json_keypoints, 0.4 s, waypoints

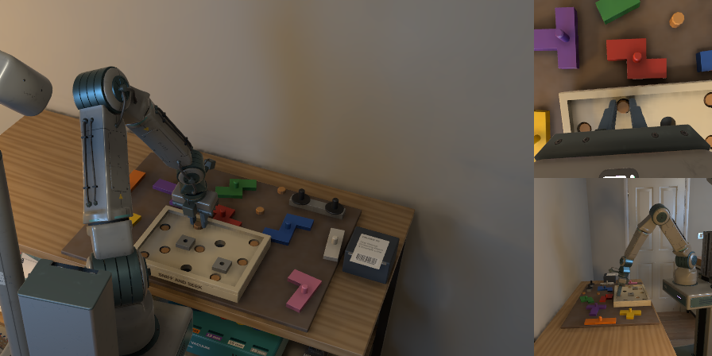R 519 -41 59, 26 -3 -97, -15 -99 -1, 22. Base. Camera -980 -472 1363, 79 14 -59, 21 -98 6
{"arm": {"points": [488.1, -37.1, 174.7, 521.8, -19.7, 58.9, 515.6, -61.5, 58.6]}, "base": [0.0, 0.0, 0.000]}

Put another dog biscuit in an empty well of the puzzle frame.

{"arm": {"points": [488.1, -37.9, 174.3, 523.0, -13.0, 58.6, 514.7, -69.6, 58.1]}}
